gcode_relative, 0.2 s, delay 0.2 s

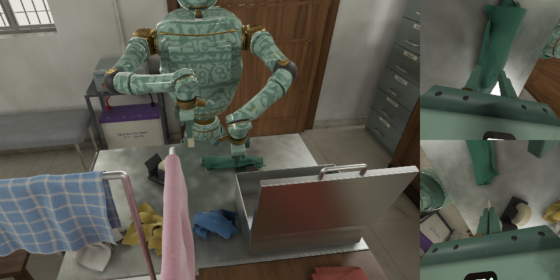R 500 -49 156, 0 0 -100, 100 0 0, 2. L 522 123 55, -30 0 -95, -95 -1 30, 38. Base. Camera 1381 25 769, -81 0 -59, 3 100 -3

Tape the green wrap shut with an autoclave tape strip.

T1 G91 G1 X0.0 Y0.0 Z0.0 A0.0 B0.0 C0.0 S0.2
T2 G91 G1 X-1.4 Y0.1 Z-4.3
